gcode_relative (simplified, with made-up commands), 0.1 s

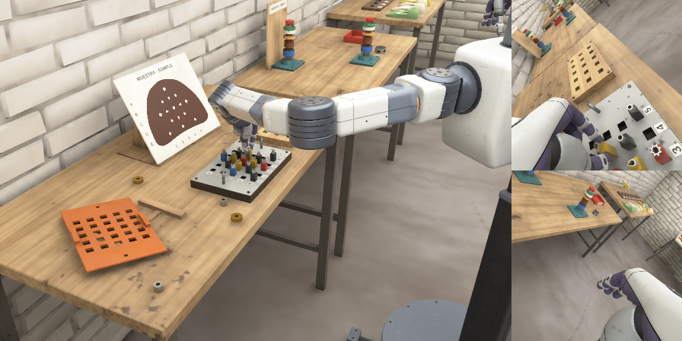R 398 -340 328, 0 0 -100, 88 -48 0, 96, tips 15 -12 123, 21 106 124, 4 106 125, -13 107 122, -28 104 102. L 439 526 62, 3 -2 -100, -64 77 -3, 3, tips 16 -34 124, 16 -58 126, 7 -45 62, -10 -43 56, -22 -42 51. Base. Camera -732 1107 726, 77 -40 -49, -46 -89 0

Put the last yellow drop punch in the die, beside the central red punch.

T2 G91 G1 X0.0 Y0.1 Z-3.5 A0.0 B0.0 C0.0 S0.0
